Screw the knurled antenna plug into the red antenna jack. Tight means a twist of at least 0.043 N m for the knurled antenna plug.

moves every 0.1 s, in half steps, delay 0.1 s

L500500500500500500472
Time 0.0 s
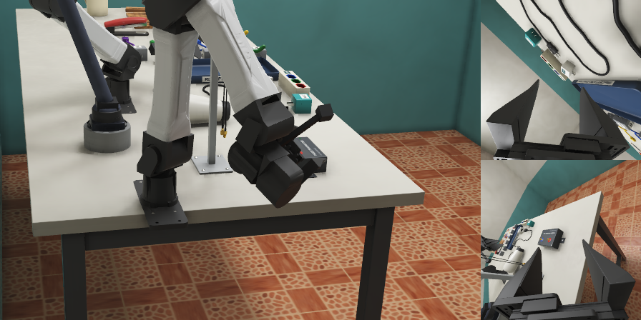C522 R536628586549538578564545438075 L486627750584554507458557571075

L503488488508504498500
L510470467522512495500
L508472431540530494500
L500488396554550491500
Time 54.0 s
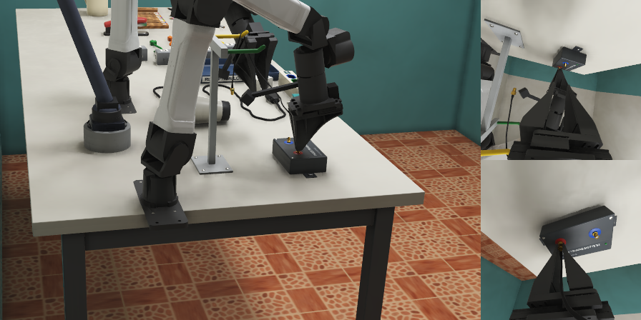C522 R538646633525597503496499600008 L517627668535556425589504545023

R502500496498560502500
R502500496498530502500
hold
hold
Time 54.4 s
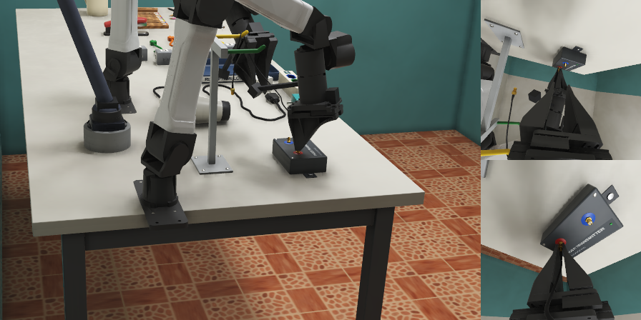C522 R538646633523597493537497593008 L517627667535556425589504545023

R498498502498470498512
R492498506500436498500
R494498506498400496500
R492498504498378494500
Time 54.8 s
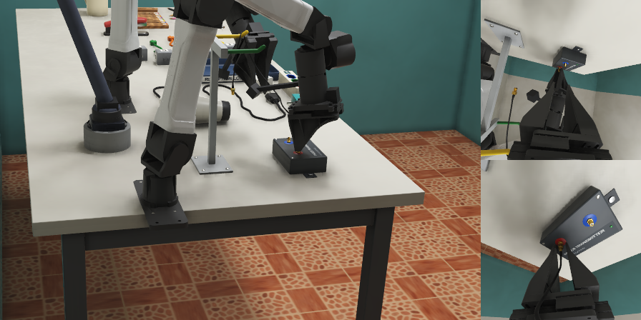C522 R538646633524597496524498597020 L517627668535556425589504545023

R494496504498366494500
R498496506498360494500
R500496508496358494500
R500496508496358496500
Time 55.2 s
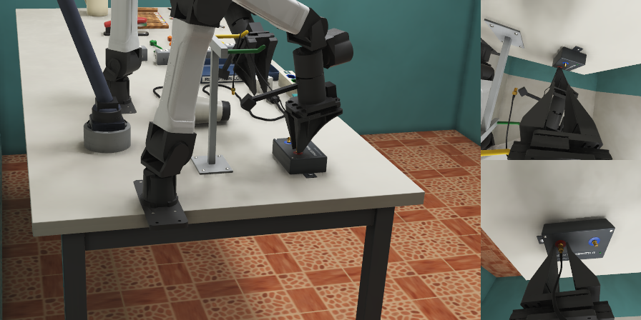C522 R537646634522597512452500588020 L517627668535556425589504545023

R498498508496360496500
R498500508496360498500
R500500508496360496500
R500502506496360496500
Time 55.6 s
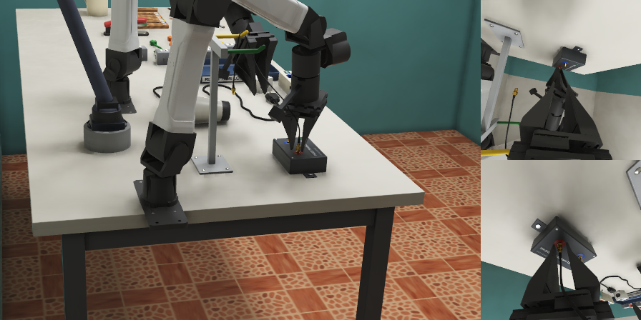C522 R537646634509597523403503523020 L517627668535556425589504545023

R502502502496362498500
R504502498496368498500
R506500498496384498500
R506500496496406498500
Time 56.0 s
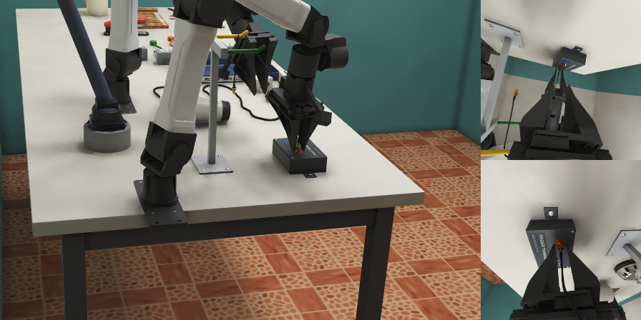C522 R537646634494598521412505453020 L517627668535556425589504545023

R506500496498442498500
R506500496498472498500
hold
hold
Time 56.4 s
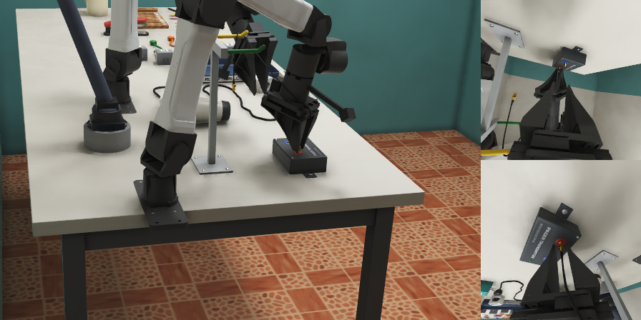C522 R537646634486598515447505415020 L517627668535556425589504545023

hold
hold
R500498502502528500480
R494498506506558500500
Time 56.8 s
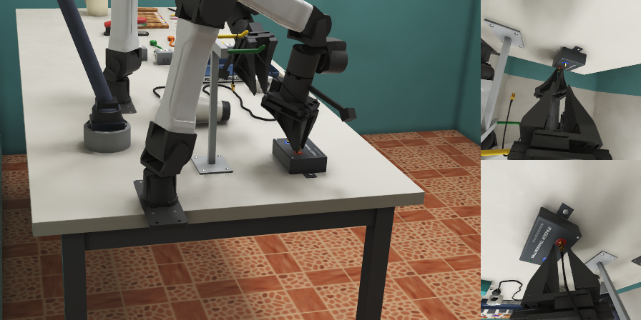C522 R537646634486598514447505415020 L517627668535556425589504545023

R494498504506594500500
R498498498506618500500
R502498494506634502500
R504498492506640504500
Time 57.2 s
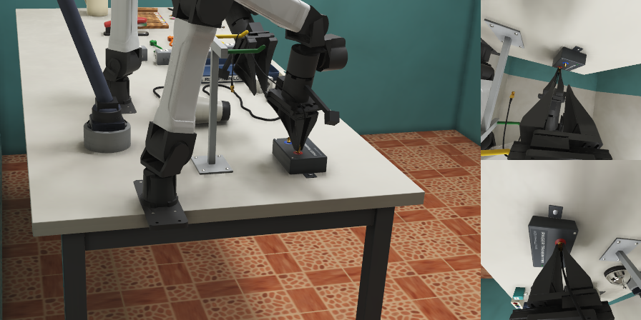C522 R537646634494597522415507448008 L517627668535556425589504545023

R504498492506642504500
R502498492506642504500
R502498494506642502500
R502500494506642502500
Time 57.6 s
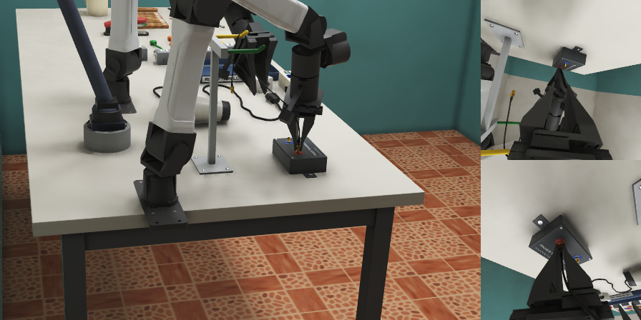C522 R538646633511597523404504528008 L517627668535556425589504545023

R502502494504642504500
R504502494502640504500
R504502494502640504500
R504502494502638504500
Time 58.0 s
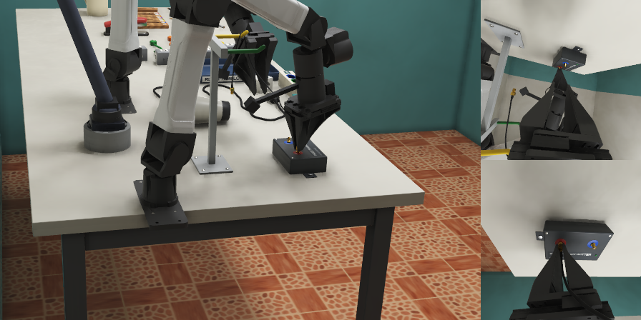C522 R538646633524596511456500590008 L517627668535556425589504545023

R504502494502620504500
R504500496500596502500
R504500496500560502500
R504500496
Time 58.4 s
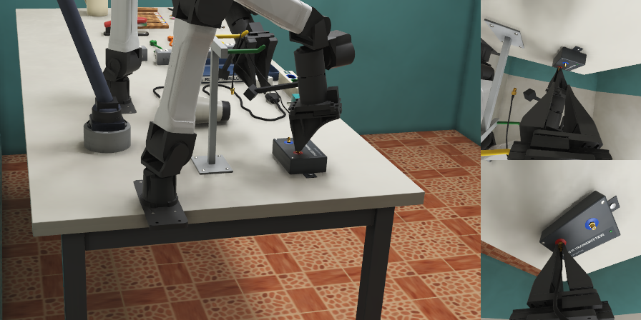C522 R538646633524597496526498596008 L517627668535556425589504545023

hold
hold
hold
hold
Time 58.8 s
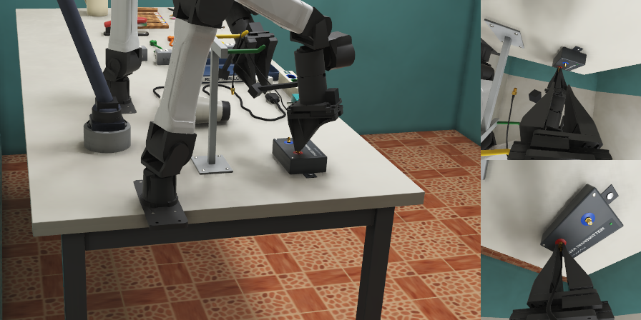C522 R538646633523597494538497593008 L517627668535556425589504545023

R498498502498472498512
R494498506500436498500
R494498506498400496500
R492498506498378494500
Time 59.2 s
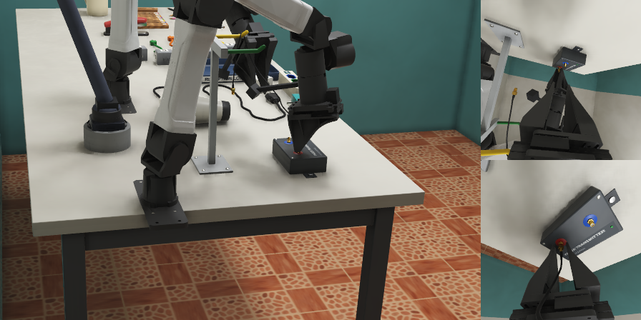C522 R538646633524597497524497597020 L517627668535556425589504545023

R494496506496364494500
R496494506496360494500
R498496506496360494500
R500498508496360496500
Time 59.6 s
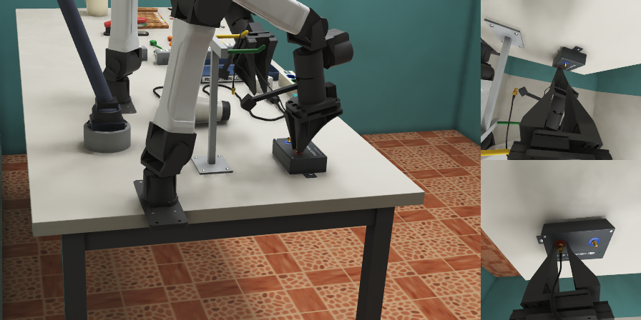C522 R537646634522597512451500587020 L517627668535556425589504545023

R500498506498360496500
R498500504496360498500
R498500506496358498500
R500500508498360496500
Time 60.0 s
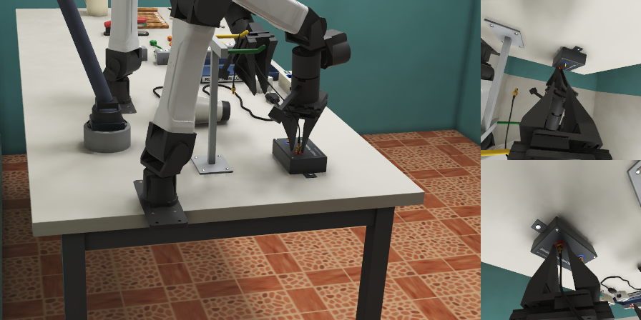C522 R537646634509597523403503523020 L517627668535556425589504545023

R502500504498362496500
R504502498496366498500
R504502496494382498500
R504502496496406498500
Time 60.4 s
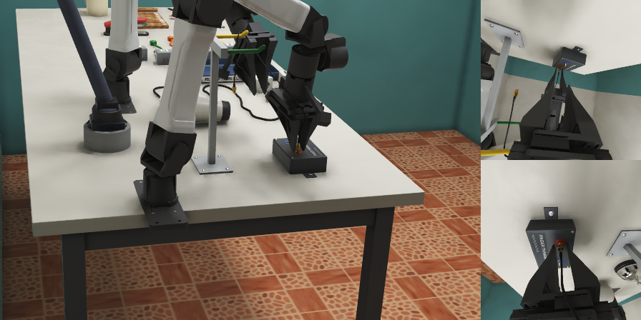C522 R537646634493598521417505445020 L517627668535556425589504545023

R506500496498442498500
R508500498498472498500
hold
hold
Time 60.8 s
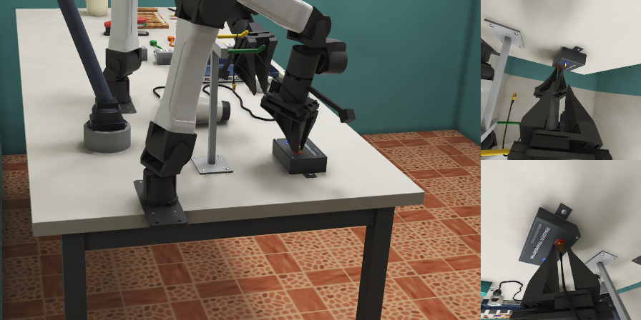C522 R537647633486598514447505415020 L517627668535556425589504545023

hold
hold
R500500504502528500480
R494498508506560500500
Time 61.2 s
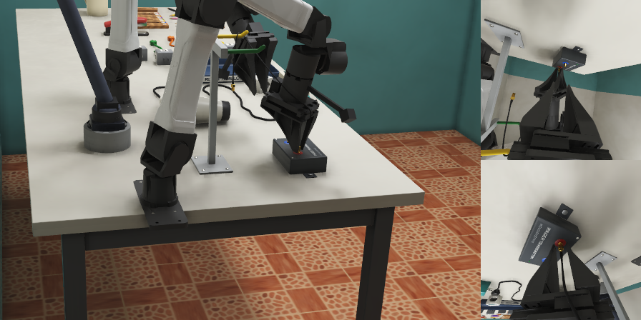C522 R537647633486598514448505415020 L517627668535556425589504545023

R496498506506596500500
R498498500506618500500
R502500496506634502500
R504500494506640502500
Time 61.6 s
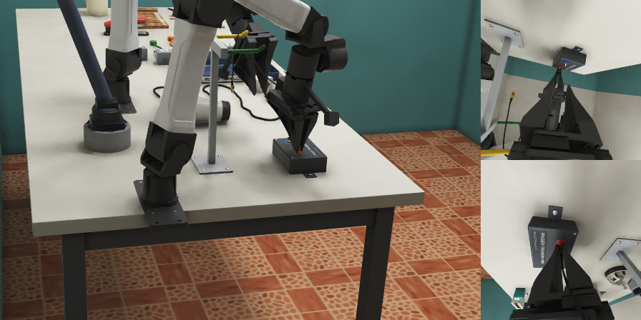C522 R537646634494597522414507449008 L517627668535556425589504545023

R504500494506642504500
R502498494506642504500
R502498494508640504500
R502498494506640502500
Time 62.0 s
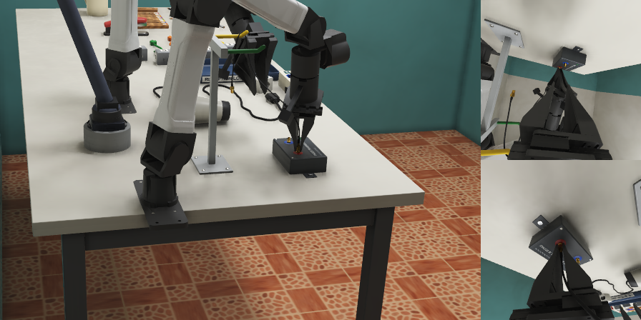C522 R538646633511597523404505528008 L517627668535556425589504545023

R502500496504640504500
R504502494502640504500
R504502494504640504500
R502502494502638504500
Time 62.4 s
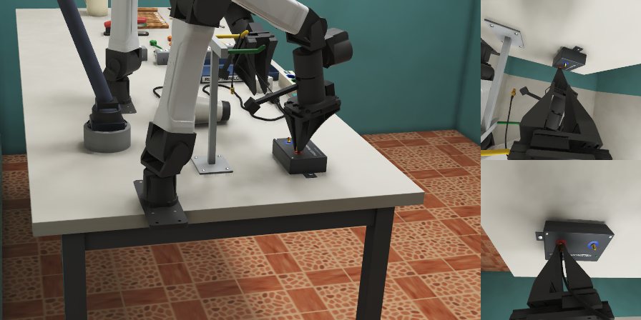C522 R538646633524597511456501590008 L517627668535556425589504545023

R504500496502624504500
R506500496502600502500
R506500496500566500500
R504500496500536500500
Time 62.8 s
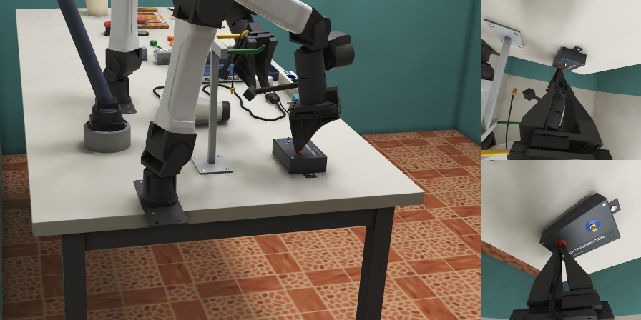C522 R538646633524597496524498597008 L517627668535556425589504545023

hold
R504500496
hold
hold
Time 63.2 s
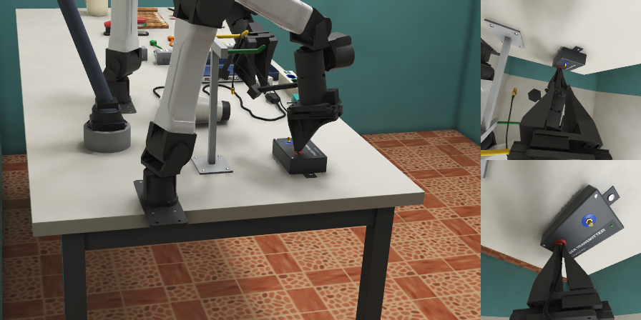C522 R538646633523597493536498593008 L517627668535556425589504545023

R504500496498508500524
hold
hold
hold
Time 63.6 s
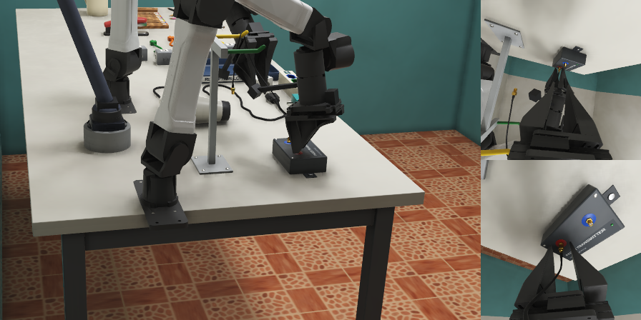C522 R538646633523597493538498593032 L517627668535556425589504545023

hold
hold
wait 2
R502500498498496500500
R496498504500476500500
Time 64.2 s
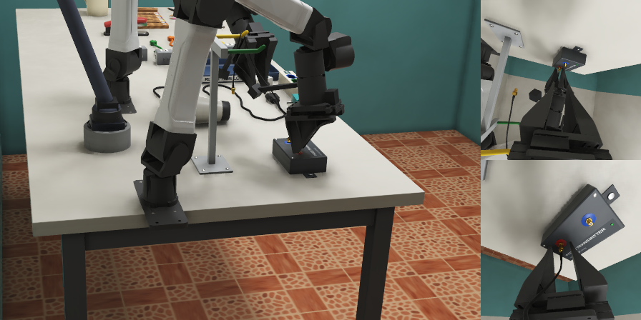C522 R538646633523597493538498592032 L517627668535556425589504545023

R494498508502452500500
R501498514502426500500
R509496515500410498500
R519492513498402496500
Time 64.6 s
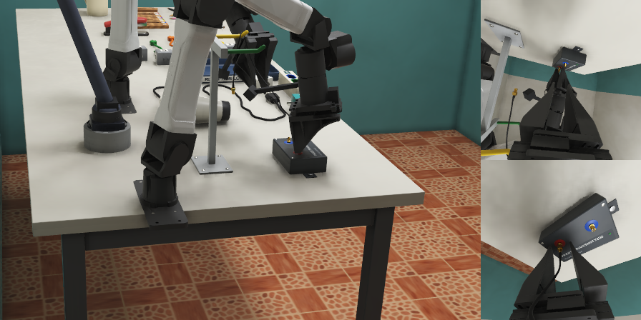C522 R538646634524597500509497600032 L517627668535556425589504545023

R535480512499402490500
R557458513505412480500
R568440506510426471500
R567432484514450467500
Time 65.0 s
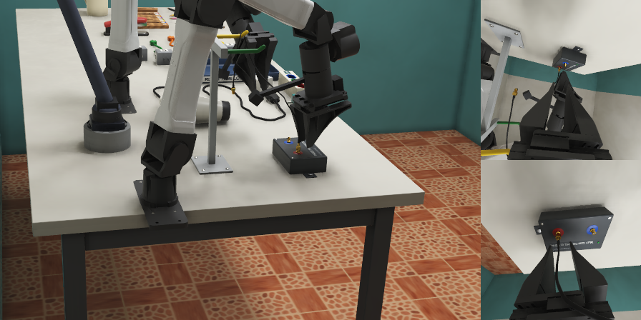C522 R543642635526595514455499590032 L517627668535556425589504545023

R558432464516472467500
R546434459516488467500
R530450462514496473500
R513470475
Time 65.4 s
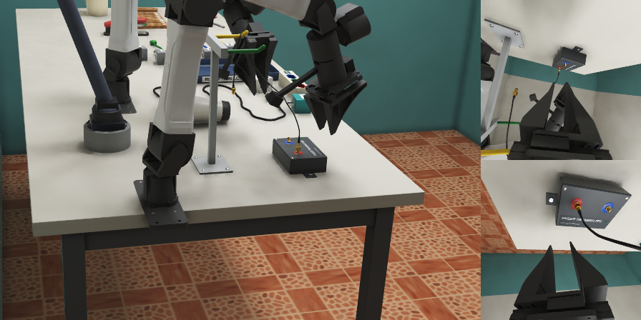C522 R552632630540588526441503581032 L517627668535556425589504545023

R505488486
R502496494502500496500
hold
hold
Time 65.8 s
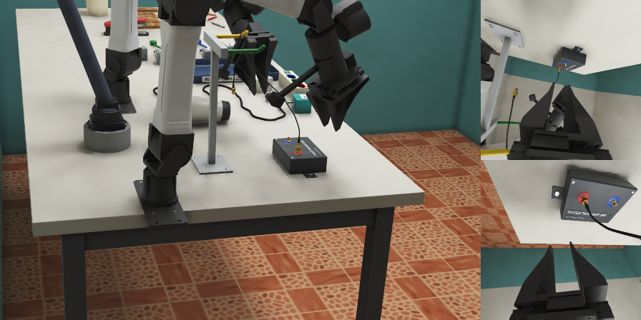C522 R553630627543586528441503581032 L517627668535556425589504545023

hold
hold
hold
hold
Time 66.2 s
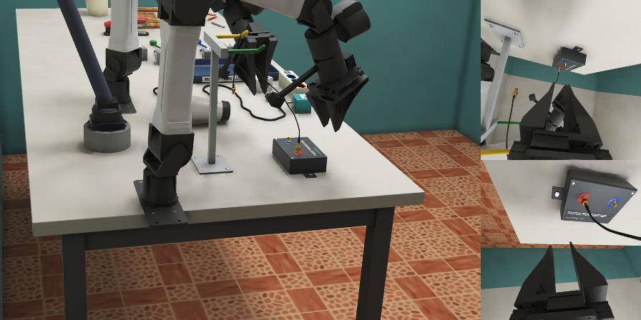C522 R553630627543586528441503581032 L517627668535556425589504545023

hold
hold
hold
hold
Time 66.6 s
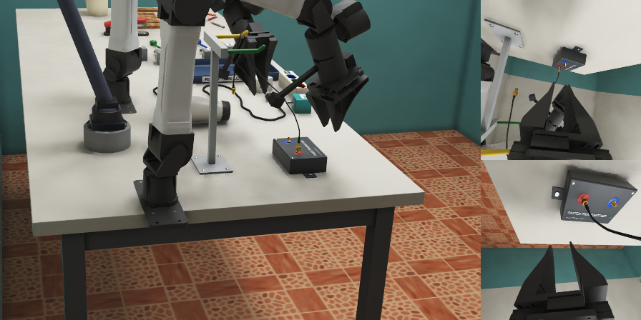C522 R553630627543586528441503581032 L517627668535556425589504545023

done
